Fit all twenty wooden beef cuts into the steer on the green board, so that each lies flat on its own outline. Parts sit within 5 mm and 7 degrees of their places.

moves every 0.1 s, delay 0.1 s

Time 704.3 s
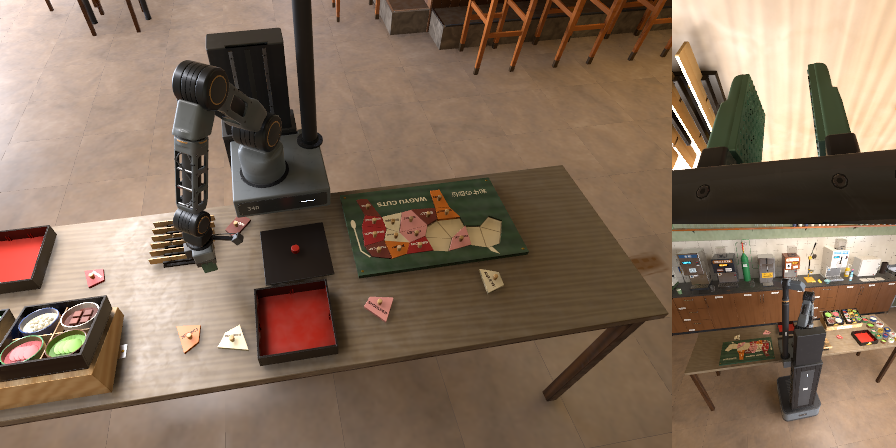C550 R397771433501600500528500404032e417647471

R428501496500507501500
R429501498500507501500
R428501500500506501500
R428500502500505500500
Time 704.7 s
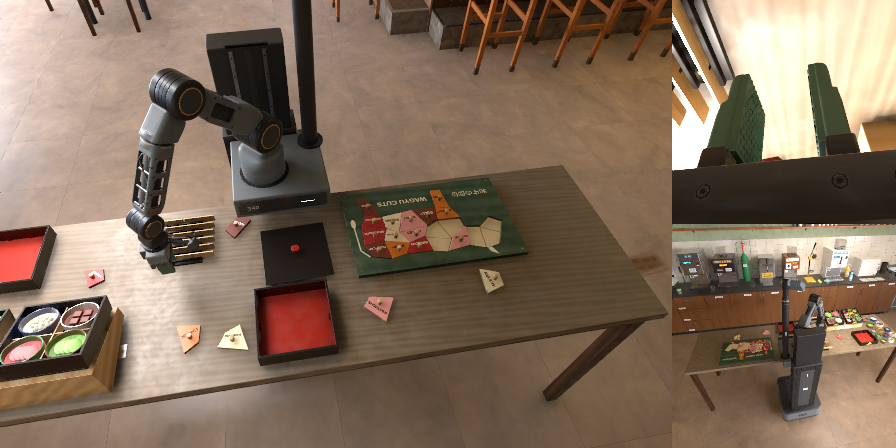C550 R368771433501600500519500402032e403653472

R428500503500505500500
R428501505500505501500
R428502507500504501500
R429502509500503501500
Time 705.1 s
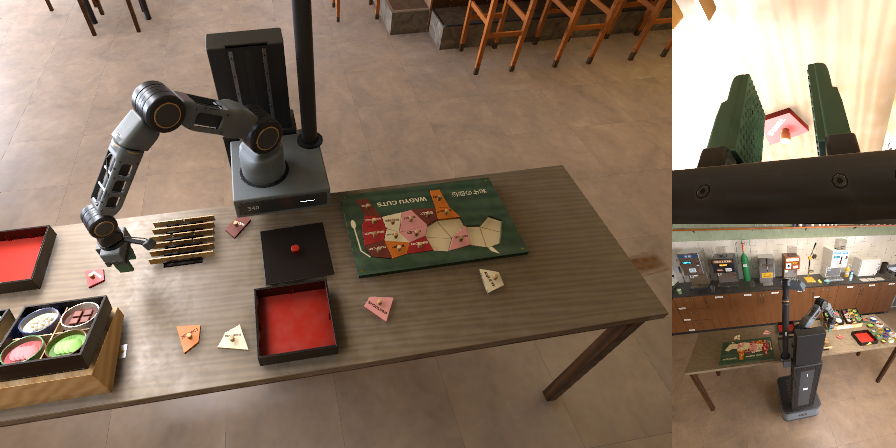C550 R338771435501600500512500401032e388663474

R431505511500503501500
R435509511500503501500
R449518510
R464526507500501501500
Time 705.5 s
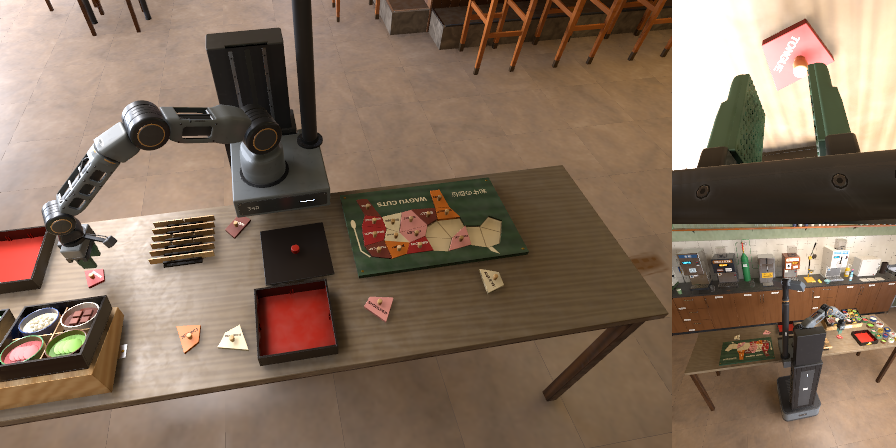C550 R310773440501600500507500400032e374678476

R480526504500501501500
R492521501
R498512500
hold
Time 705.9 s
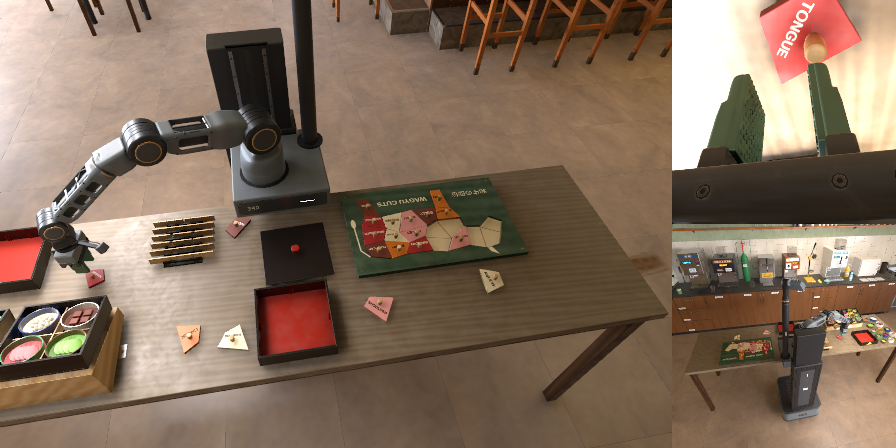C550 R303783442500600500507500400032e369692477

hold
hold
R500498493500499500500
R501497487
R502500485500498500500
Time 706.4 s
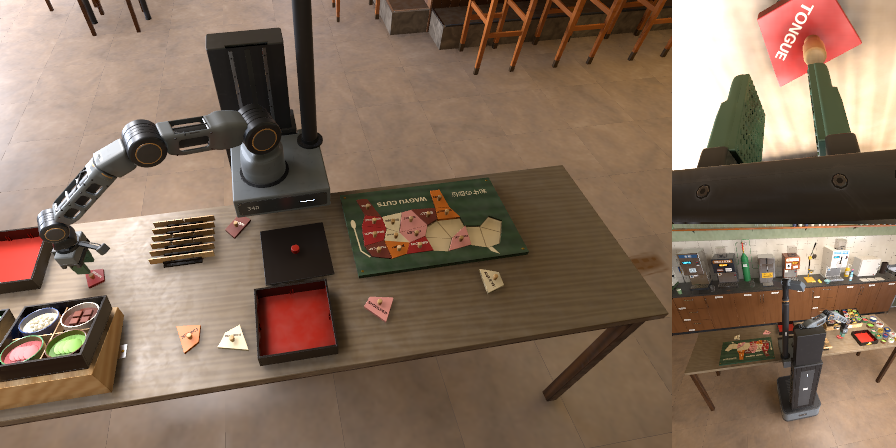C550 R303783441500600500507500400032e369693476

R501503488500498500500
hold
R500501498500499500500
hold
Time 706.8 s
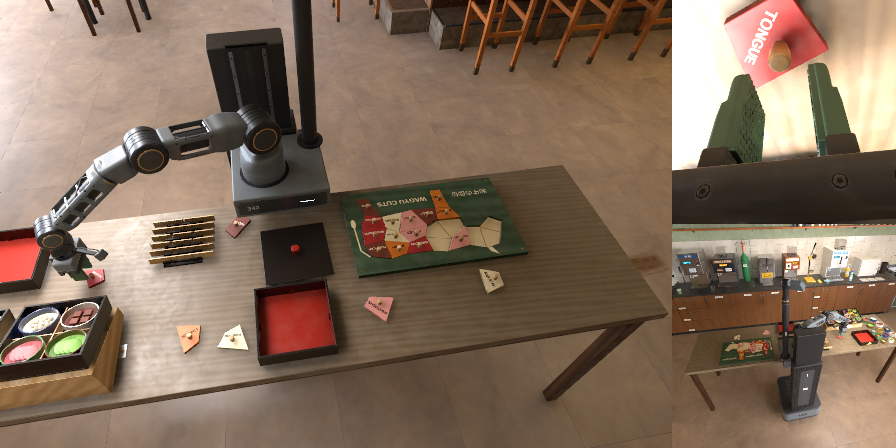C550 R303783436500600500509500400032e369697474

hold
R506506501
R512512501500500500490
R511514501
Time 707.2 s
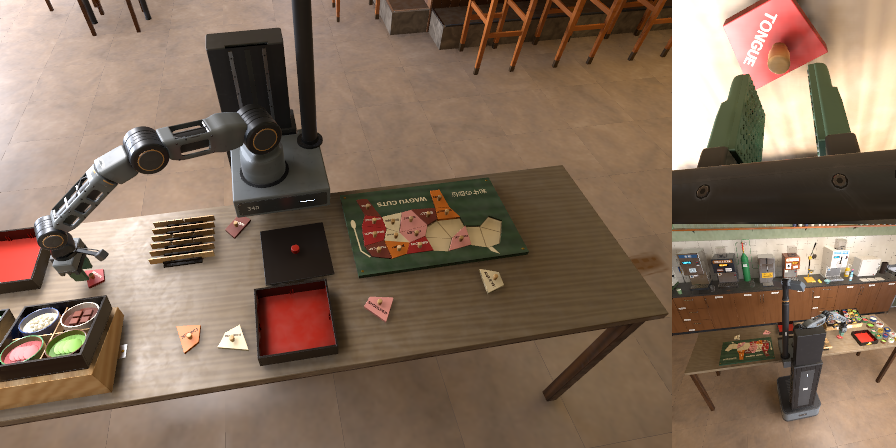C550 R304784436500600500510500401032e369696474

R507513501
R503510500
R501507500500500500478
hold
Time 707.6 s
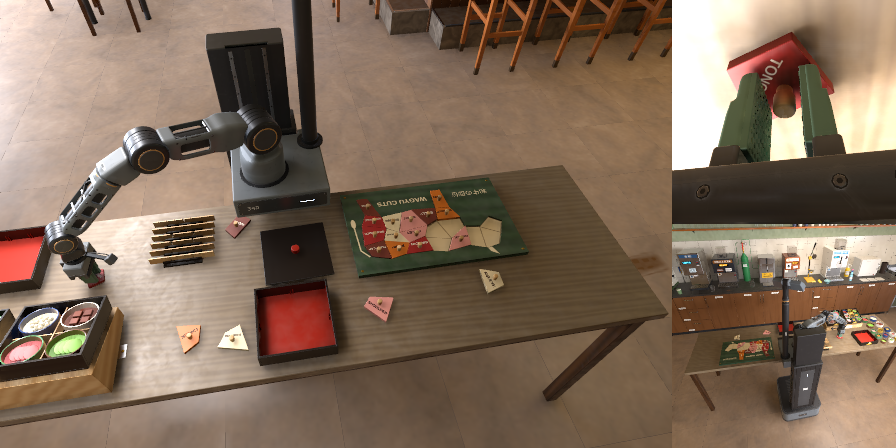C550 R307790436500600500510500400022e370696473

hold
hold
R500499500
R500490500
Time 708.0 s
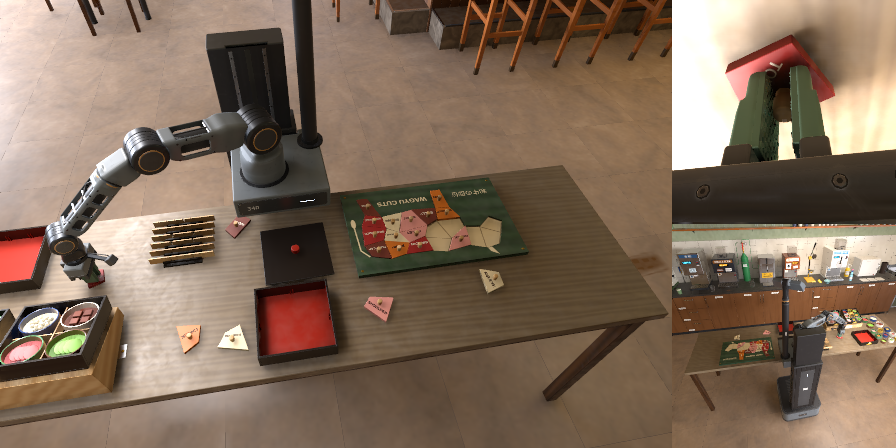C550 R307790436500600500510500401012e370697473

R502477500
R508463498
R517456496
R532460493500499500500
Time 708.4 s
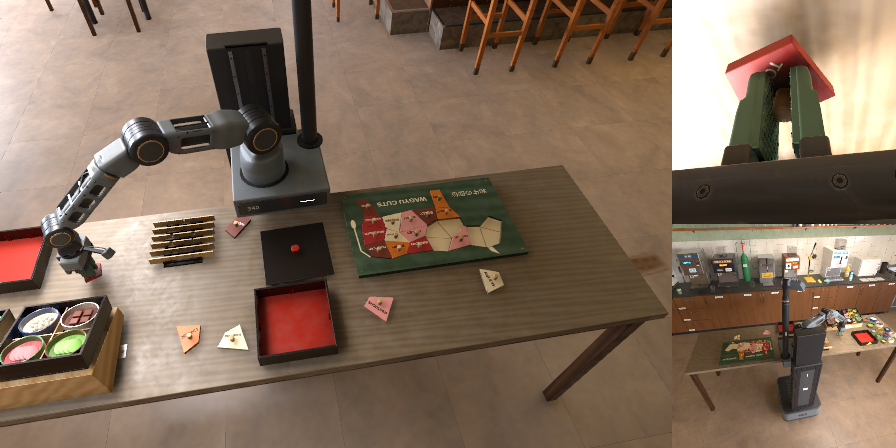C550 R309779435500600500510500400012e371689474

R546470492500498499500
R558482491500498499500
R564491490500498499500
R567497491500498500500
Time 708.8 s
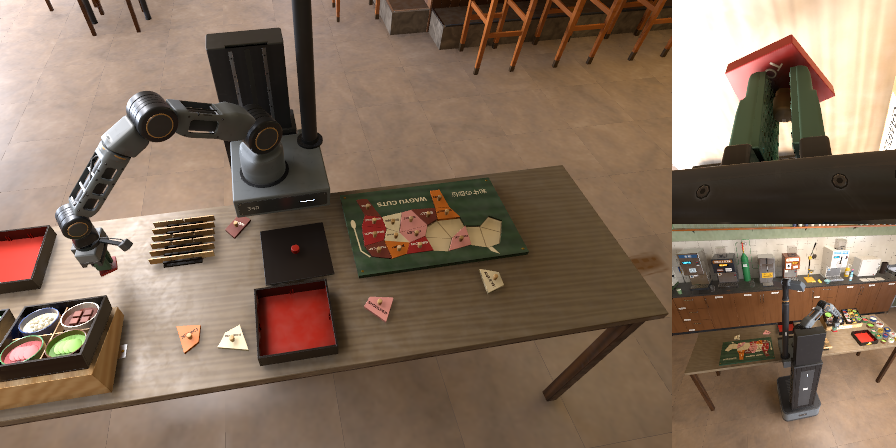C550 R330768432500600500512500401012e382670473

R568499493500497500500
R568500494500497499500
R568500495500496499500
R568501497500496499500
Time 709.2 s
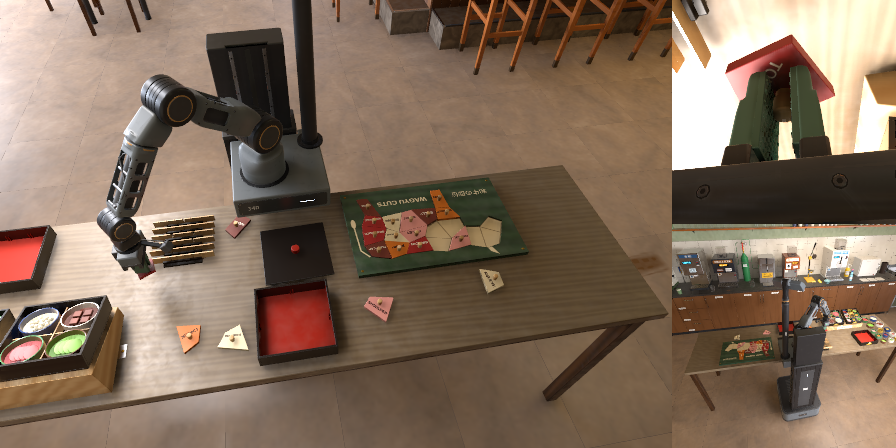C550 R358768429500600500516500401012e396657472

R568501498500496500500
R568500499500495500500
R568500501500495499500
R567500503500494499500
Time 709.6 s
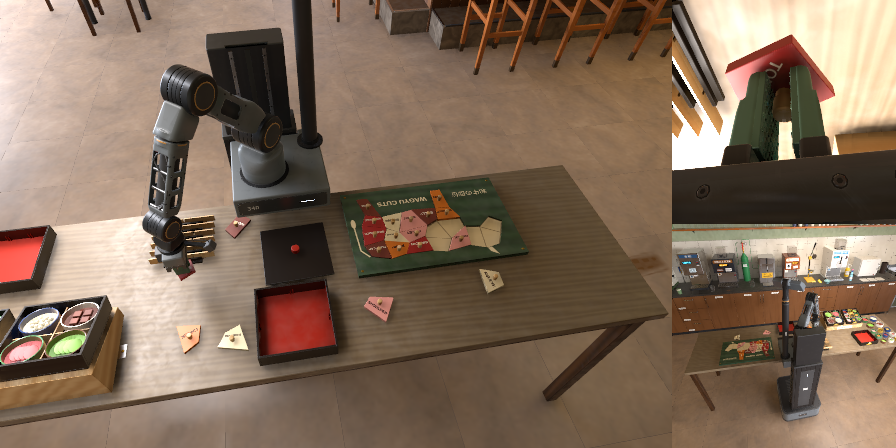C550 R387768428499600500523500403012e410650471

R567500504500494499500
R567500505500494499500
R567500506500494500500
R567500507501493500500
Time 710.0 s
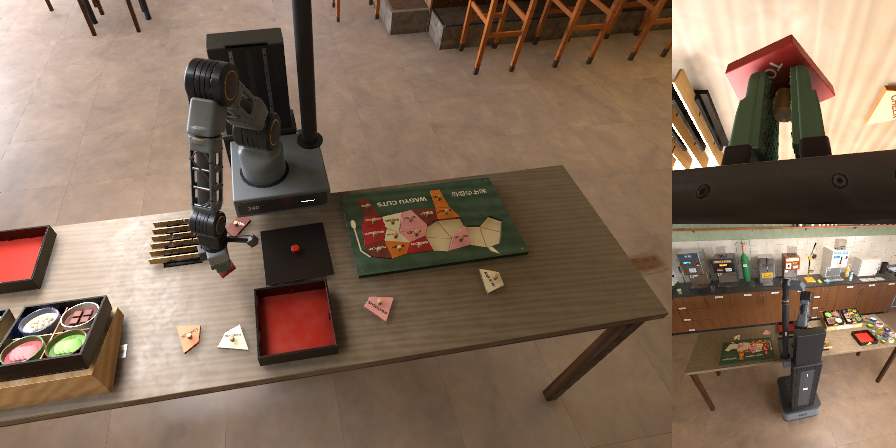C550 R416768430500600500531500405012e424645472

R567501509501492499500
R567501510500492499500
R567500512500492499500
R567500513500492499500
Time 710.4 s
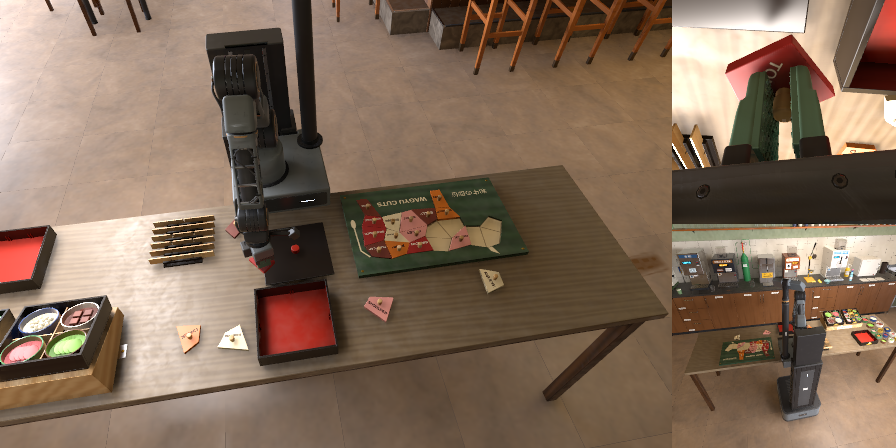C550 R444768434499600500542500409012e438643473

R567500514500492499500
R566500515500492499500
R566500516500492499500
R566501518500493499500
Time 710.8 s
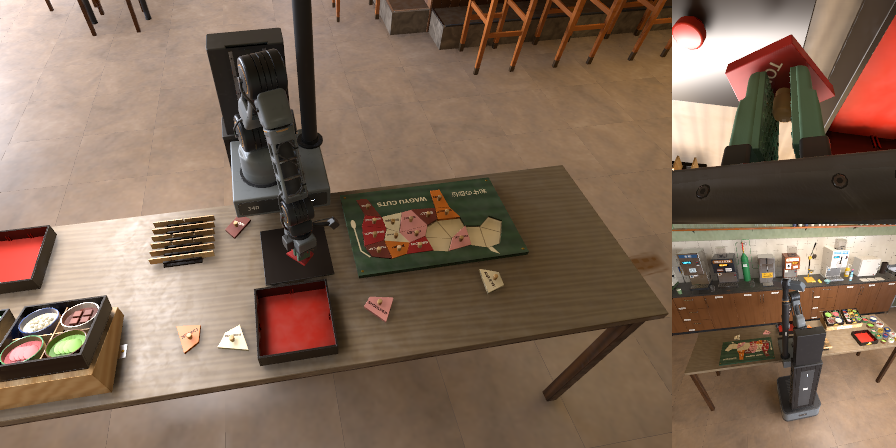C550 R472768440500600500552500415012e452643476

R566501520500494500500
R565500521500494500500
R565500522501494499500
R565500523501494499500
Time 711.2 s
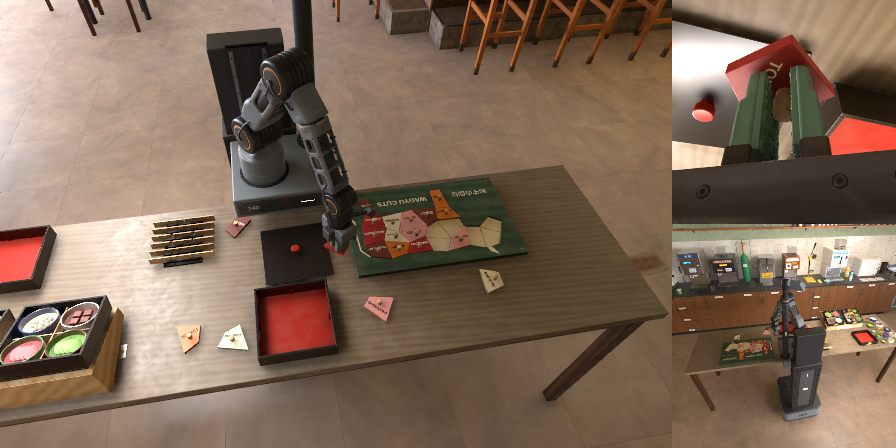C550 R499768449499600499560500420012e466646481

R564501525500495499500
R563501527500496499500
R563501528500496499500
R563500529500496500500
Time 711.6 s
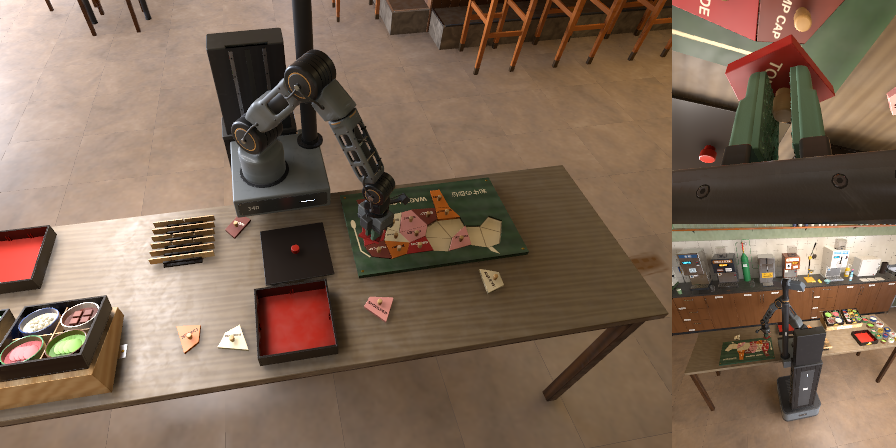C550 R526768460500600500565500424012e479651486

R563500530501496500500
R562501531501497499500
R560501532500497499500
R558501534
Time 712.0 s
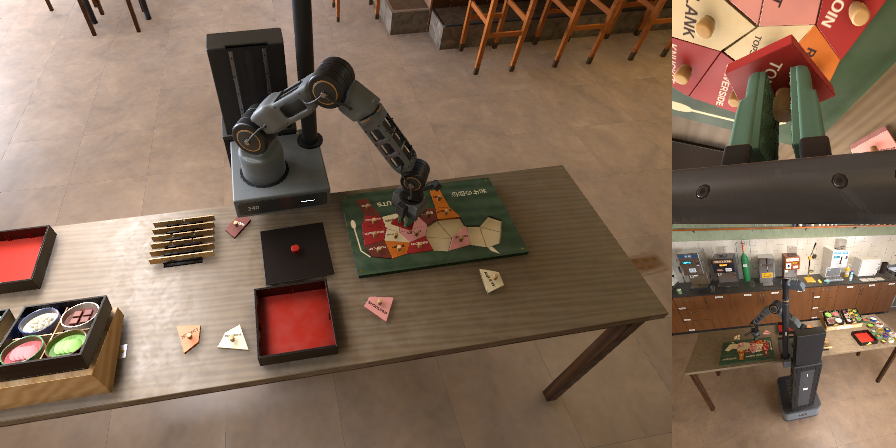C550 R551768472500600500569500427012e491659492

R555502533500498500500
R547505529
R538507523500499499500
R525509516500499499500
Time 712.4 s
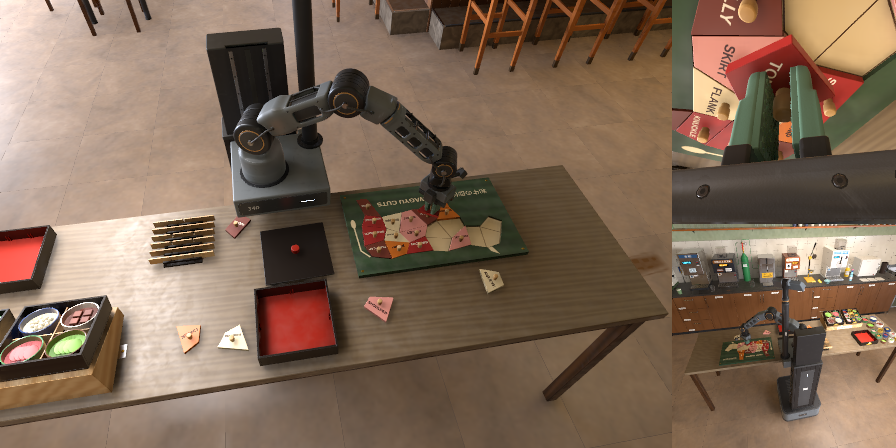C550 R572769485499600500571500429012e502671499

R514510509
R506508504
hold
hold
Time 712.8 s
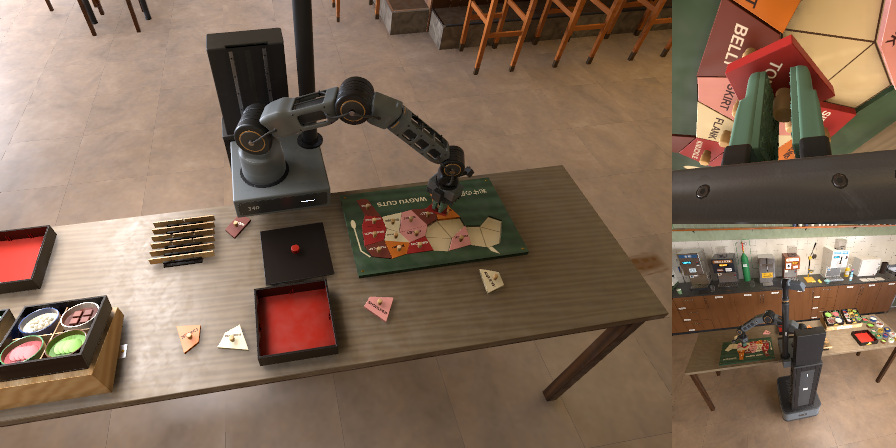C550 R578772489500600500571500430012e506679501

hold
hold
B499500501
B494500507
B484500519
